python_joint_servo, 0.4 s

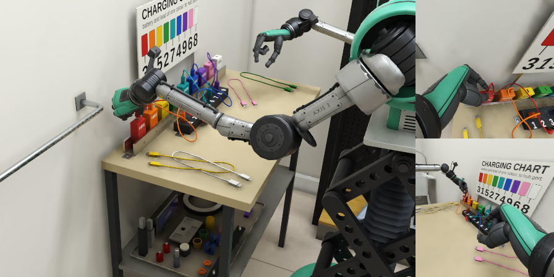R joints 1 44 13 96 106 -68 -38, 454 -302 163, 6 62 -78, 79 45 42, 14, tips 15 26 124, 15 67 126, 6 43 74, -10 40 66, -21 39 59. L joints 44 15 -17 65 45 -57 29, 675 133 125, 6 -65 -76, -98 -17 8, 1, tips 9 -35 124, 16 -57 126, 7 -45 62, -10 -43 56, -22 -42 51. Torso joints 309. Base. Camera 17 1188 744, 33 -80 -50, -91 -40 4
right.servo_j([0.014, 0.774, 0.228, 1.675, 1.845, -1.189, -0.667])
right.gripper.move(0.014)
right.move_thumb(0.015, 0.026, 0.124)
right.move_index(0.015, 0.067, 0.126)
right.move_middle(0.006, 0.043, 0.074)
right.move_ring(-0.010, 0.040, 0.066)
right.move_little(-0.021, 0.039, 0.059)
left.servo_j([0.770, 0.267, -0.299, 1.131, 0.789, -0.991, 0.513])
left.gripper.move(0.001)
left.move_thumb(0.009, -0.035, 0.124)
left.move_index(0.016, -0.057, 0.126)
left.move_middle(0.007, -0.045, 0.062)
left.move_ring(-0.010, -0.043, 0.056)
left.move_little(-0.022, -0.042, 0.051)
torso.move(0.309)
base.move(0.000, 0.000, 0.000)

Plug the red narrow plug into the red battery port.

right.move_index(0.015, 0.068, 0.126)
right.move_ring(-0.010, 0.041, 0.066)
right.move_little(-0.021, 0.040, 0.059)
left.servo_j([0.765, 0.266, -0.300, 1.132, 0.787, -0.987, 0.513])
left.gripper.move(0.000)
left.move_thumb(0.014, -0.053, 0.118)
left.move_index(0.019, -0.040, 0.119)
left.move_middle(0.007, -0.044, 0.063)
left.move_little(-0.021, -0.041, 0.052)
